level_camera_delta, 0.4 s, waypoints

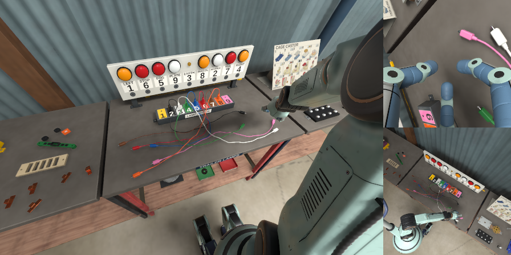R 401 455 495, 31 75 58, -57 64 -51, 29, tips 0 -22 146, 20 11 147, -20 11 147. Base. Head -18 50. Camera 567, 0 76 65, 100 0 0

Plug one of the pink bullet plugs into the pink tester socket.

R530548484495479481500t500501500i500500500m500500500 E500500
